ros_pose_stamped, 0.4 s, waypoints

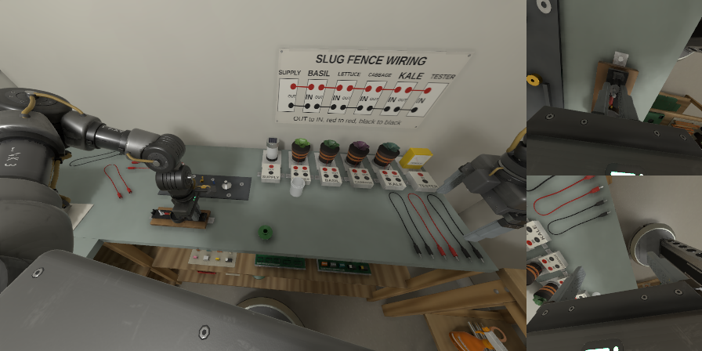R 428 -355 271, 0 0 -100, -100 -7 0, 110. L 376 335 40, 0 0 -100, -99 -17 0, 16. Base. Camera 126 19 618, 64 16 -75, 24 -97 0
right_pose: {position: {x: 0.4282, y: -0.3547, z: 0.2707}, orientation: {x: -0.731, y: 0.682, z: 0.001, w: 0.002}}
right_gripper: {position: 0.1100}
left_pose: {position: {x: 0.3757, y: 0.3352, z: 0.0397}, orientation: {x: -0.766, y: 0.643, z: -0.002, w: 0.001}}
left_gripper: {position: 0.0162}
base: {forward: 0.0000, left: 0.0000, turn_left: 0.000}

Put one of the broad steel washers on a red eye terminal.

right_pose: {position: {x: 0.4281, y: -0.3546, z: 0.2708}, orientation: {x: -0.731, y: 0.682, z: 0.002, w: 0.001}}
left_pose: {position: {x: 0.3759, y: 0.3352, z: 0.0386}, orientation: {x: -0.766, y: 0.643, z: -0.002, w: 0.001}}
left_gripper: {position: 0.0312}
base: {forward: 0.0002, left: 0.0000, turn_left: 0.001}
